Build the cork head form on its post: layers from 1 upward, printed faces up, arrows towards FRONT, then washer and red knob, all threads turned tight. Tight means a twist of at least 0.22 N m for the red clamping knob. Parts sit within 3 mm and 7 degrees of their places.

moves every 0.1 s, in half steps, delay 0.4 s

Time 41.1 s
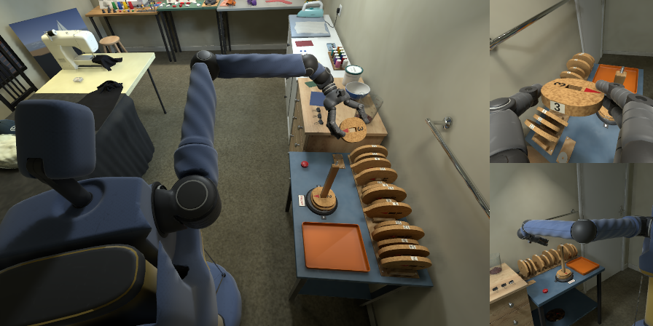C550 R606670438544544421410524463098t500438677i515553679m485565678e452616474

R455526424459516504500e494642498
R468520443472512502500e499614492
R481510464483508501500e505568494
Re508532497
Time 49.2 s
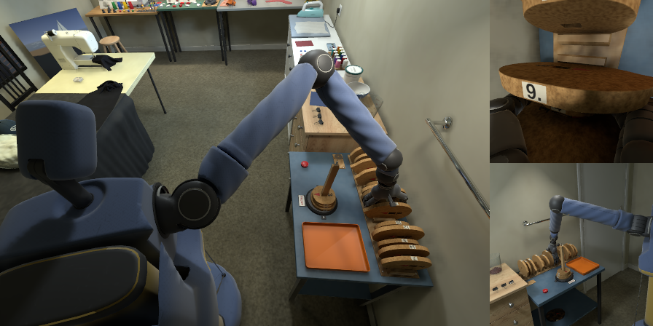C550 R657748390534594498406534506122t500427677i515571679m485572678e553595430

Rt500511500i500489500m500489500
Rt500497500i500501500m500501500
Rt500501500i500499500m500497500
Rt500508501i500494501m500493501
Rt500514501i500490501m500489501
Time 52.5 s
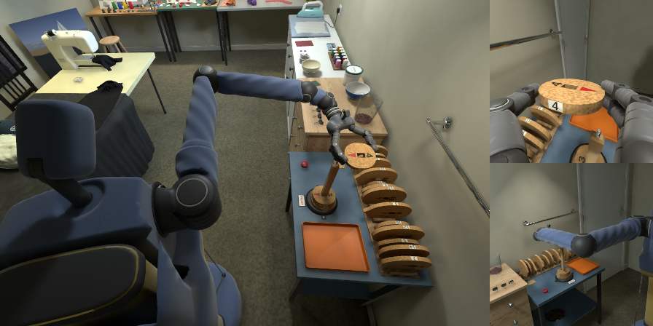C550 R598670405532520407405508469108t500433677i515563678m485563678e447640476

R497498497
hold
hold
R496516499498498499500
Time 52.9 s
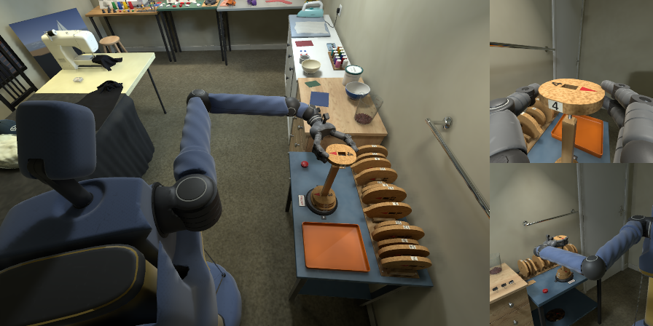C550 R588675410528500404404500472108t500433677i515563678m485563678e440656474

R494542500500496497500
R494554500500496497500
R498548499
R500536497500498500500
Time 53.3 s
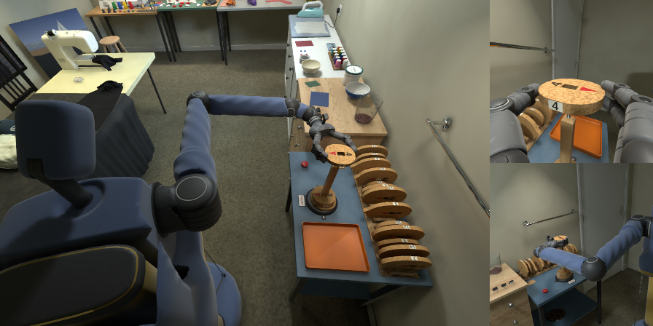C550 R588675410528500404404500472108t500433677i515563678m485563678e440657474

R498522496
R497512497
R497508497
R498508499
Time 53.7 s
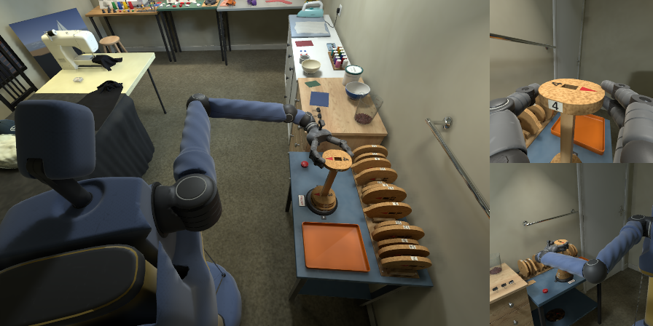C550 R587686410530499405405501470108t500433677i515563678m485563678e440660474

R498510499
R500522497
R500540497
R498562499
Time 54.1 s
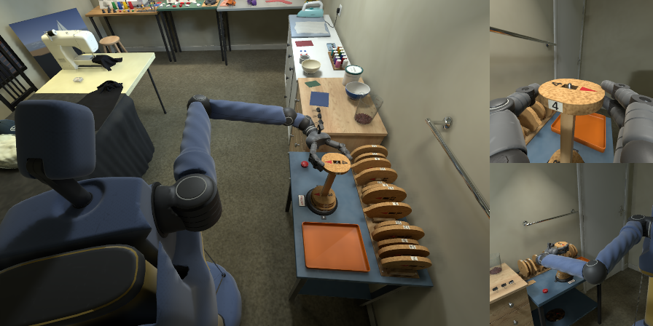C550 R587689410531499405405501469108t500433677i515563678m485563678e440661474

R498582499503500500500
R498594499506500502500
R498594499509500502500
R498594499511500502500
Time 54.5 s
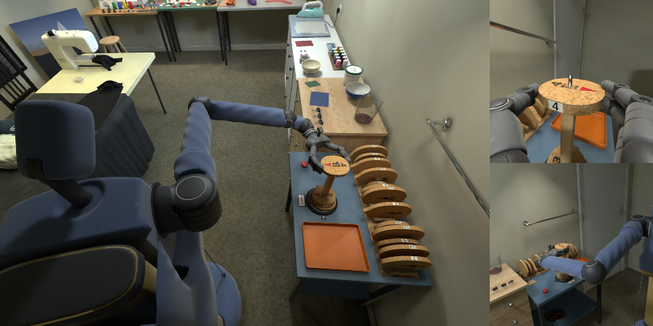C550 R587696410531499405405501469108t500433677i515564678m485563678e442663474

R498592499513500503500
R498592499514500505500
R498590499514500505500
R498576499512500505500
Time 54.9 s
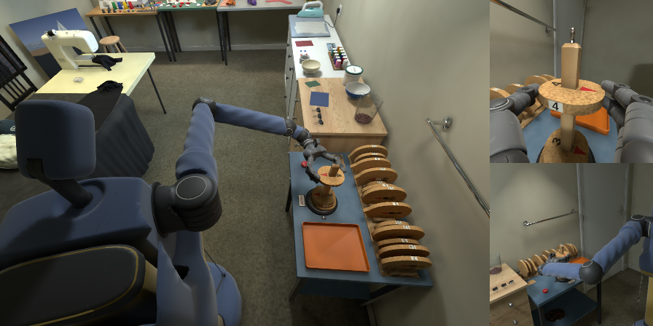C550 R587716410531502405405501469108t500433677i515564678m485563678e448663474

R498556499510500504500
R498530499
R500510500
hold
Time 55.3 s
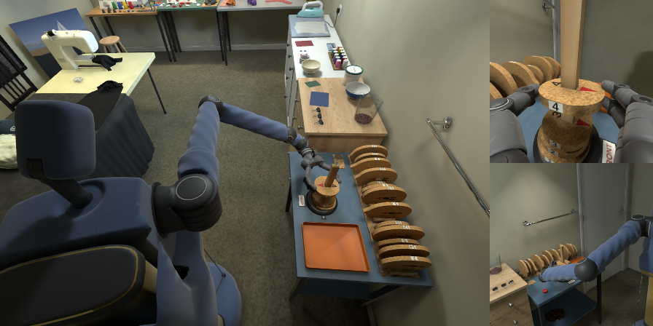C550 R587736410531511405405501469107t500433677i515564678m485563678e456663475

hold
R497496500t500513500i500489500m500491500
R497496503t500506500i500495500m500496500
Rt500499500i500501500m500501500
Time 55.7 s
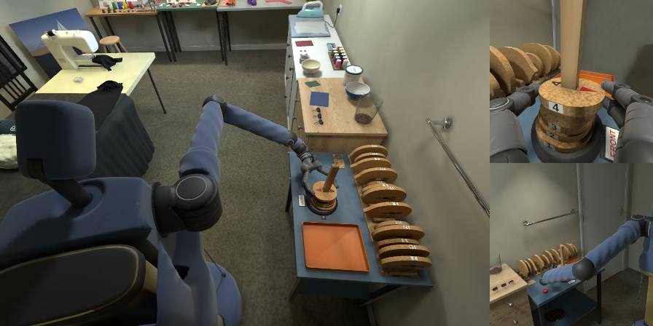C550 R587742410530514406405501469107t500433677i515564678m485563678e458662475

R498494506t500498500i500502500m500502500
R496494507t500497500i500503500m500503500
R496494507t500496500i500503500m500504500
R496494505t500491500i500509500m500510500
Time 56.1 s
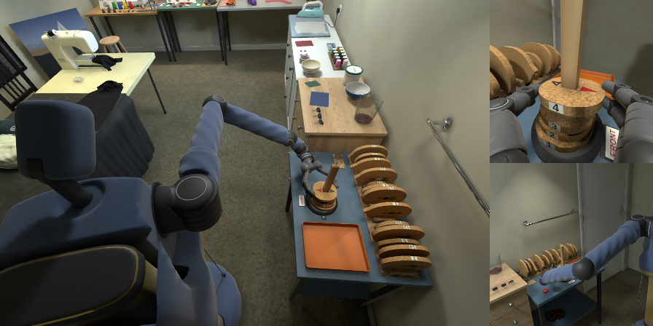C550 R587743410530514406405501469109t500433677i515565678m485564678e458662475

R495492506t500485500i500516500m500514500
R492478515503500500500t500482501i500523499m500522500
R492462525506500500500t500483498i500520497m500521497
R500440540511500499500t500490498
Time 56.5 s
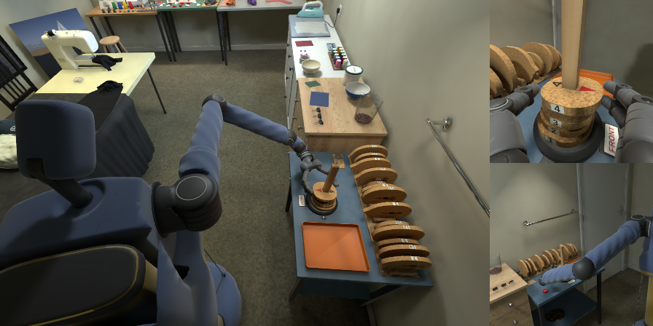C550 R587742412530515406405501469119t500428677i515570678m485569678e457661475

R517428550520502499500t500491497
R557428550531504498500t500494498e568386504
R595438541537504498500t500498499e607378496
R617446531544506499500e635374483
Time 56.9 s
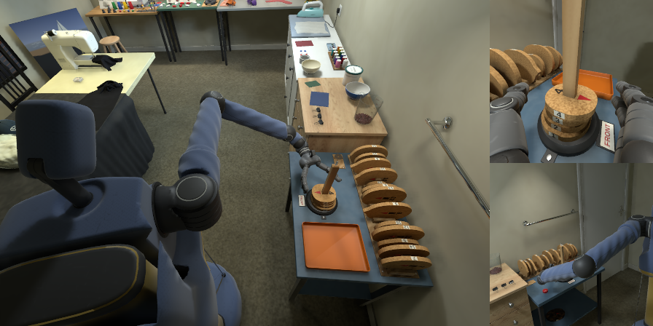C550 R586735418531518407405502469152t500408676i515593676m485593677e455654476

R620448520548506500500t500501500
R614446491552506498500e624384462
R602452456557506499500e609402457
R578458417557506499500
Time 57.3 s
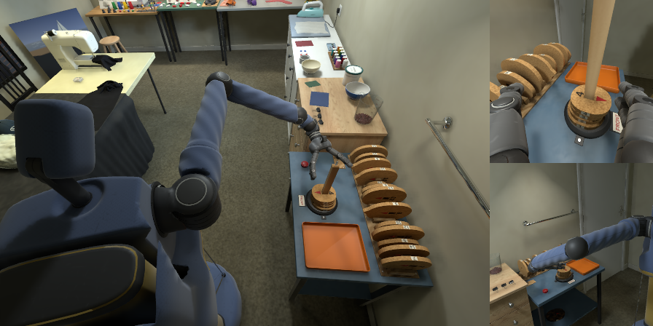C550 R603723428528541413404510474152t500404674i515595675m485594676e474628475

R556466387555506501500
R537474367552506501500
R524480361548506503500
R521484358546504503500
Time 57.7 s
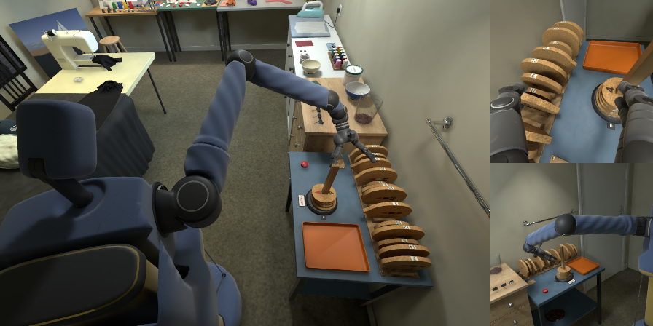C550 R624715422523571433403518485152t500403674i515595675m485595676e496604466

R522488360543504503500
R528496359537504503500e627440385
R533504362534504503500
R541512366530502502500
